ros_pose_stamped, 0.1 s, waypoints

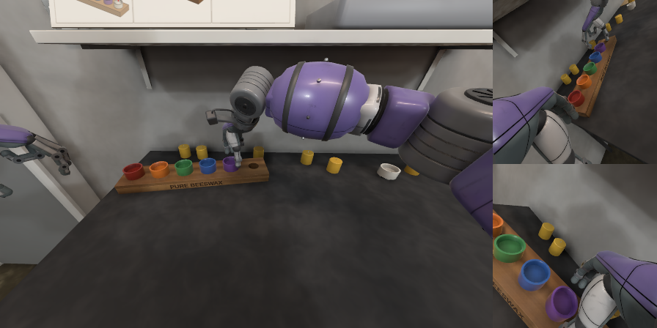R 641 40 72, 0 -1 -100, 93 36 0, 66, tips 15 6 124, 24 87 126, 6 88 126, -10 40 65. L 477 425 121, -1 0 -100, -81 58 0, 67, tips 15 -6 125, 24 -87 125, 6 -88 125, -10 -40 66. Base. Head 0 35. Camera 223 1 335, 82 0 -57, 0 -100 0
right_pose: {position: {x: 0.6407, y: 0.0401, z: 0.0719}, orientation: {x: 0.565, y: 0.825, z: -0.003, w: 0.001}}
right_gripper: {position: 0.0664}
right_thumb: {thumb_x: 0.0147, thumb_y: 0.0061, thumb_z: 0.1243}
right_index: {index_x: 0.0238, index_y: 0.0873, index_z: 0.1258}
right_middle: {middle_x: 0.0062, middle_y: 0.0877, middle_z: 0.1256}
right_ring: {ring_x: -0.0099, ring_y: 0.0405, ring_z: 0.0655}
left_pose: {position: {x: 0.4769, y: 0.4250, z: 0.1215}, orientation: {x: 0.458, y: -0.889, z: -0.001, w: 0.003}}
left_gripper: {position: 0.0667}
left_thumb: {thumb_x: 0.0154, thumb_y: -0.0060, thumb_z: 0.1247}
left_index: {index_x: 0.0239, index_y: -0.0875, index_z: 0.1252}
left_middle: {middle_x: 0.0064, middle_y: -0.0878, middle_z: 0.1253}
left_ring: {ring_x: -0.0099, ring_y: -0.0402, ring_z: 0.0662}
base: {forward: 0.0000, left: 0.0000, turn_left: 0.000}
head: {pan: 0.001, tilt: 0.612}

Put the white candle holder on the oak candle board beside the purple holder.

right_pose: {position: {x: 0.6398, y: 0.0041, z: 0.0859}, orientation: {x: 0.563, y: 0.827, z: -0.003, w: -0.001}}
right_gripper: {position: 0.0670}
right_thumb: {thumb_x: 0.0147, thumb_y: 0.0057, thumb_z: 0.1243}
right_index: {index_x: 0.0237, index_y: 0.0858, index_z: 0.1257}
right_middle: {middle_x: 0.0062, middle_y: 0.0880, middle_z: 0.1256}
right_ring: {ring_x: -0.0100, ring_y: 0.0407, ring_z: 0.0647}
left_pose: {position: {x: 0.4766, y: 0.4246, z: 0.1214}, orientation: {x: 0.460, y: -0.888, z: -0.001, w: 0.002}}
left_gripper: {position: 0.0678}
left_index: {index_x: 0.0239, index_y: -0.0877, index_z: 0.1252}
left_middle: {middle_x: 0.0064, middle_y: -0.0873, middle_z: 0.1253}
left_ring: {ring_x: -0.0099, ring_y: -0.0399, ring_z: 0.0662}
base: {forward: 0.0002, left: -0.0002, turn_left: 0.000}
